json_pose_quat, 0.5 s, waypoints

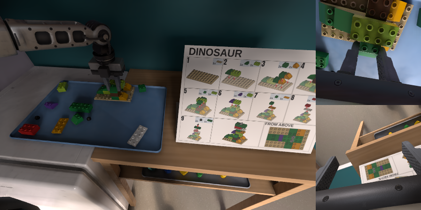R 267 -303 233, 0 0 -100, 0 100 0, 110. L 512 309 67, 1 0 -100, 17 -99 0, 30. Base. Head 15 46. Camera 117 21 434, 67 18 -72, 26 -97 0
{"right": {"position": [0.267, -0.303, 0.233], "rotation": [0.000, 0.001, 1.000, 0.000], "gripper": 0.110}, "left": {"position": [0.512, 0.309, 0.067], "rotation": [0.002, 0.996, 0.085, 0.003], "gripper": 0.030}, "base": [0.000, 0.000, 0.000], "head": [0.260, 0.801]}

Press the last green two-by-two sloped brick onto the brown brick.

{"right": {"position": [0.268, -0.302, 0.233]}, "left": {"position": [0.500, 0.316, 0.092], "rotation": [0.002, 0.996, 0.087, 0.002], "gripper": 0.045}, "base": [0.000, 0.000, 0.001]}
